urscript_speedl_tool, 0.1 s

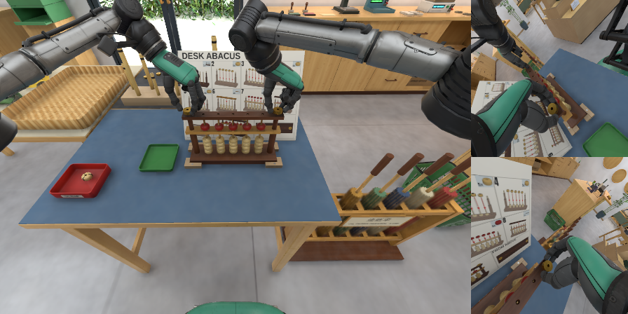R 115 280 441, -1 100 0, 95 1 31, 24, tips 15 28 124, 24 65 125, 6 68 126, -10 43 56, -22 42 51. L -133 279 438, -2 100 1, -97 -2 22, 24, tips 16 -26 124, 24 -65 126, 7 -66 126, -10 -42 56, -22 -41 51. Base. Camera 474, 0 74 68, 100 0 0

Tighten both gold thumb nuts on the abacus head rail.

speedl(in_tool([0.000, 0.000, 0.000, 0.01, -0.03, -1.83]), a=5) # right
rq_move(163) # right
set_thumb([0.000, -0.013, 0.000]) # right
set_index([-0.002, 0.014, 0.000]) # right
set_middle([-0.001, 0.012, 0.003]) # right
set_ring([0.001, -0.006, 0.015]) # right
set_little([-0.002, -0.005, 0.016]) # right
speedl(in_tool([-0.003, 0.005, 0.004, 0.01, -0.01, -1.84]), a=5) # left
rq_move(160) # left
set_thumb([0.000, 0.011, 0.000]) # left
set_index([0.000, -0.023, 0.000]) # left
set_middle([-0.001, -0.018, 0.000]) # left
set_ring([0.000, 0.005, 0.031]) # left
set_little([-0.002, 0.005, 0.015]) # left
set_base([0.000, 0.000, 0.00])
